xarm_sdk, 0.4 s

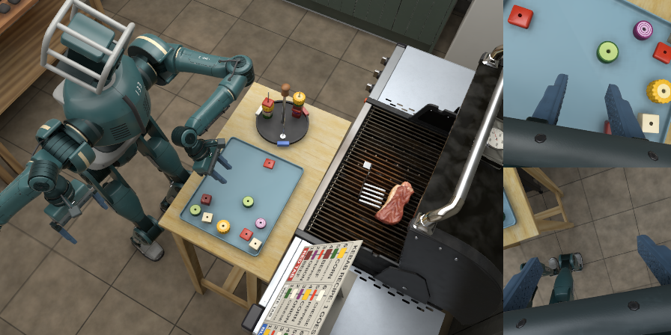R 303 -361 284, 29 -1 -96, 0 -100 1, 110. L 463 39 109, 55 18 -82, 30 -95 0, 45. Base. Camera 943 -515 1453, -27 40 -87, 83 56 0
right.set_servo_cartesian([303.1, -361.2, 284.5, 179.4, -17.1, 0.3])
right.set_gripper_position(850)
left.set_servo_cartesian([462.7, 39.4, 109.4, -179.8, -35.2, 17.5])
left.set_gripper_position(345)
base.move(0.0, 0.0, 0.0)

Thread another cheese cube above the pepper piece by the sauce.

right.set_servo_cartesian([303.4, -361.4, 284.8, 179.5, -17.1, 0.3])
left.set_servo_cartesian([472.9, -45.5, 71.7, -180.0, -34.9, 21.1])
base.move(0.1, 0.0, 0.0)
